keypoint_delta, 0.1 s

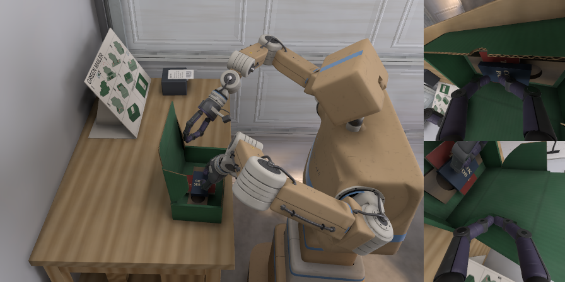R -74 839 946, -60 56 -57, -40 -83 -39, 0, tips 0 -8 146, 0 5 146. L -18 938 862, -38 81 44, -26 36 -90, 14, tips 0 15 145, 0 -15 147. Base. Camera 1825, 1 67 74, 100 -1 0

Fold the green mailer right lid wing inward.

R537502518502505501498497497t500503499i500498499 L500503499499505492503498508t500509503i500500500 B500500500
